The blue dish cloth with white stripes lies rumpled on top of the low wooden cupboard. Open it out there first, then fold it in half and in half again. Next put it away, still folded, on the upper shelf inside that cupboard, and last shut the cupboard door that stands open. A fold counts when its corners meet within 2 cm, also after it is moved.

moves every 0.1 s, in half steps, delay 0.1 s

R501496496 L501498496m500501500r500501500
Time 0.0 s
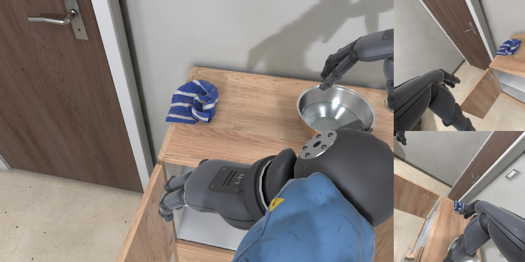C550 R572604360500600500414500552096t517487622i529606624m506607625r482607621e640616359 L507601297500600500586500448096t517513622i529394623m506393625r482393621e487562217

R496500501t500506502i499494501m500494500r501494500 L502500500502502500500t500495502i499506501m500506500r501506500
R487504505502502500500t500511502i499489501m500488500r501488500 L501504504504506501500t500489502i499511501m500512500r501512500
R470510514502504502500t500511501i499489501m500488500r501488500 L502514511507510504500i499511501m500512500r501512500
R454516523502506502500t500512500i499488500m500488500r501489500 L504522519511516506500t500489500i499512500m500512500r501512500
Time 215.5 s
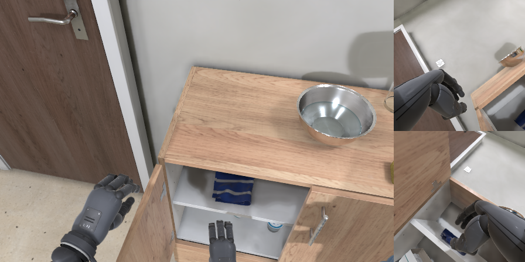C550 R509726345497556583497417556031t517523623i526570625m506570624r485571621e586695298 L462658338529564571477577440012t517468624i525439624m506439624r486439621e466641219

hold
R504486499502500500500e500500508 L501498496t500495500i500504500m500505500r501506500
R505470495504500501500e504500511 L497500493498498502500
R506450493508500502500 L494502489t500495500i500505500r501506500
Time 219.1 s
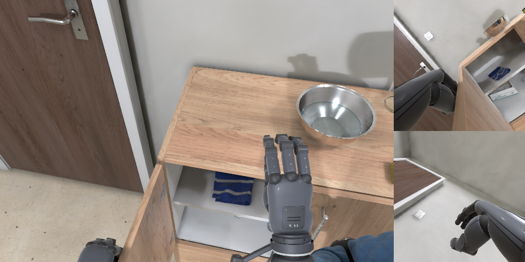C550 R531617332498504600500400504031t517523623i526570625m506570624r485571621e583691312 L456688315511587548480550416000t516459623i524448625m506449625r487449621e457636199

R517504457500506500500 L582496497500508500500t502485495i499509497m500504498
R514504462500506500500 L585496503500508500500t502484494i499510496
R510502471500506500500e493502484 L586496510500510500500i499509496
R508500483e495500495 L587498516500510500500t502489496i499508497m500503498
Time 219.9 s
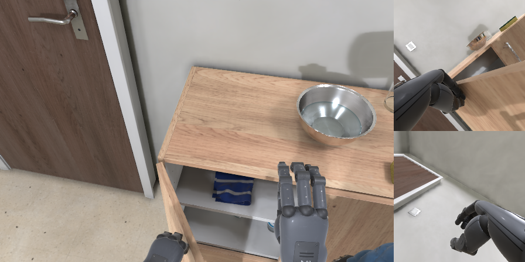C550 R535618322503504600500400504031t517523623i526570625m506570624r485571621e582693306 L490688319517587547469550419000t516457623i524448625m506449624r487449621e458630208

L572496548500510500500
L569496553500510500500
L564496554500508500500
L558498557500508500500
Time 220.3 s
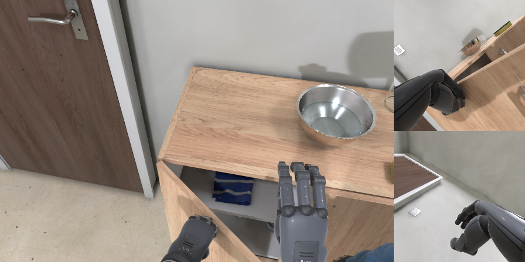C550 R535618322503504600500400504031t517523623i526570625m506570624r485571621e582693306 L506688329521587545464549421000t516458623i524448625m506449624r487449621e464629222

L549498557500508500500
L540496553502508500500
L533496548502506500500e545534538
L526496542500506500500e543536531
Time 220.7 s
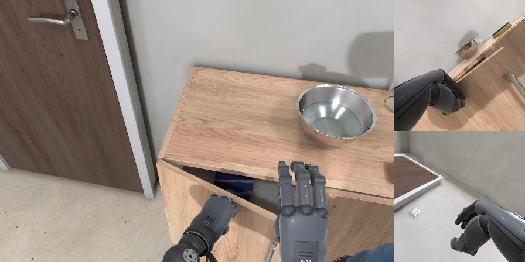C550 R535618322503504600500400504031t517523623i526570625m506570624r485571621e582693306 L517688342524587543459549423000t516458623i524448625m506449624r487449621e474632235

L519496535e539532527
L513498527502502500500
L510496520502502500500
L508496512
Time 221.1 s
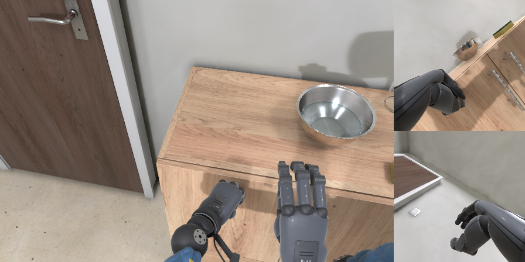C550 R535618322503504600500400504031t517523623i526570625m506570624r485571621e582693306 L522688351525587543456549425000t516458623i524448625m506449624r487449621e482638241

L505496507500502500500
Le510514502
hold
hold
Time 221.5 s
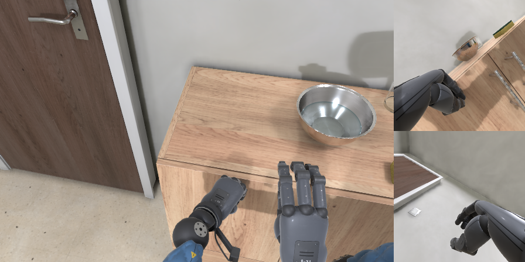C550 R535618322503504600500400504031t517523623i526570625m506570624r485571621e582693306 L523688353526587542455549426000t516458623i524448625m506449624r487449621e485640243

hold
hold
hold
R501496496
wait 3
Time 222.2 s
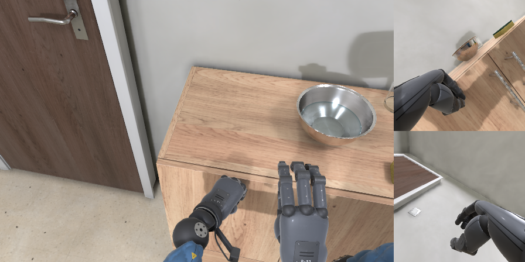C550 R535618322503504600500400504031t517523623i526570625m506570624r485571621e582693306 L523688353526587542455549426000t516458623i524448625m506449624r487449621e485640243

Rt500495500i501505499m500506500r500505500 L494494491502498500500t500500499i500499500m500498500r500497500
Rt500489500i501511499m500511500r499511500 L483488482502496500500t500512501i501488501m500492500r499492500
Rt500488500i501512500m500512500r499512500 L467480473504492499500t500526501i502476501m500472502r498474501
Ri501509500 L456474464507490497500t500528501i502474501m500471501r497472500
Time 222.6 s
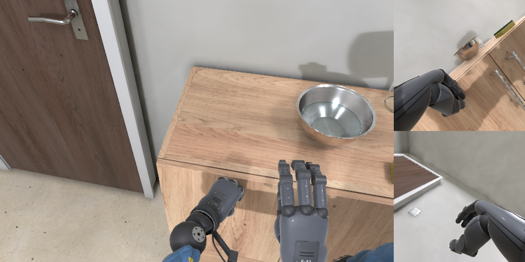C550 R535618322503504600500400504049t517514624i527579624m506580624r484580621e582693306 L519686350524586545458551425013t516468624i525437626m506440625r486439622e480638239

L443468458507490495500i502481500m500479500r498479499
R501498496 L436460454509488496500i501491499
L434456454511488496500t501503500i500498499m500498499
L435454458511488494500
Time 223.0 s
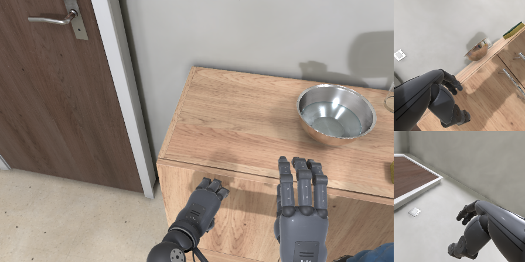C550 R535618322503504600500400504057t516510623i527583624m506583624r484583621e582693306 L507680342523583552465556425052t516487624i527419625m506419625r484419621e470635230

L442458464511490494500
L451464470509492496500
L466474477507494497500
L479482485504496499500
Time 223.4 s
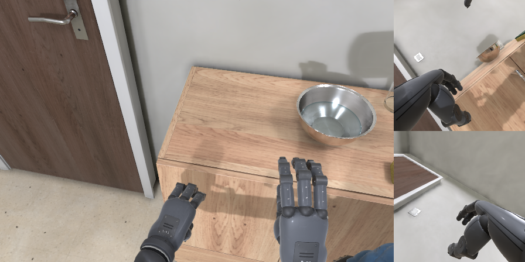C550 R535618322503504600500400504057t516510623i527584624m506583624r484583621e582693306 L494671335522578559473563427052t517488624i527420625m506419625r484419621e463635217

L491490492
hold
hold
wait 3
L504498501
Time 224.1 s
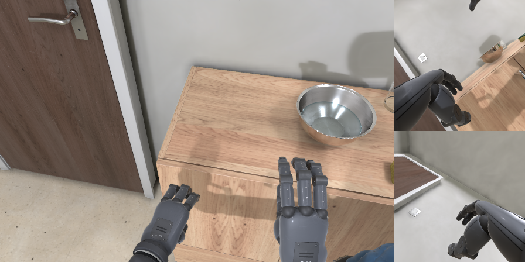C550 R535618322503504600500400504057t516510623i527584624m506583624r484583621e582693306 L492670334521577560474564428052t517488624i527420625m506419625r484419621e461635214

hold
hold
hold
hold
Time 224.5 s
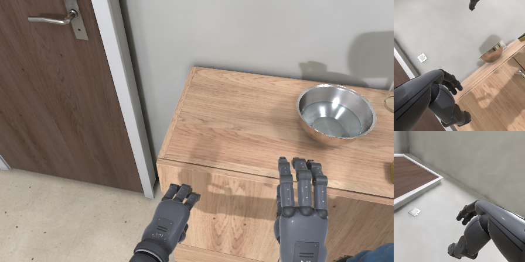C550 R535618322503504600500400504057t516510623i527584624m506583624r484583621e582693306 L492670334521577560474564428052t517488624i527420625m506419625r484419621e461635214

hold
hold
hold
hold
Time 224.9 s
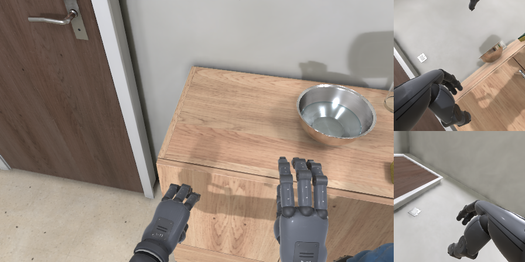C550 R535618322503504600500400504057t516510623i527584624m506583624r484583621e582693306 L492670334521577560474564428052t517488624i527420625m506419625r484419621e461635214

hold
hold
hold
hold
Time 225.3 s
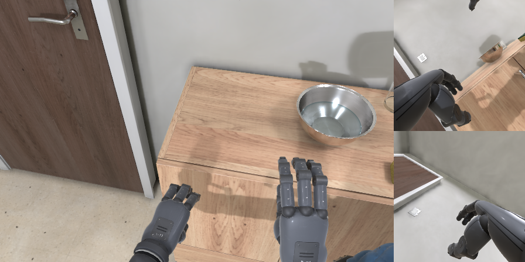C550 R535618322503504600500400504057t516510623i527584624m506583624r484583621e582693306 L492670334521577560474564428052t517488624i527420625m506419625r484419621e461635214

done
